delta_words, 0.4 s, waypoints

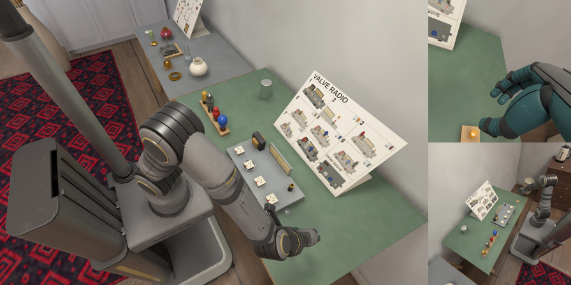R 212 680 160, 5 96 27, 100 -4 -6, 29, tips 13 18 104, 20 60 105, 5 61 105. Base. Camera 835, -4 81 59, 100 5 0

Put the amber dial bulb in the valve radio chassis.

R right 13 down 90 near 11 tipnear 16 ccw 2 tipleft 2 open 1t500500500i500500500m500500500 B500500500
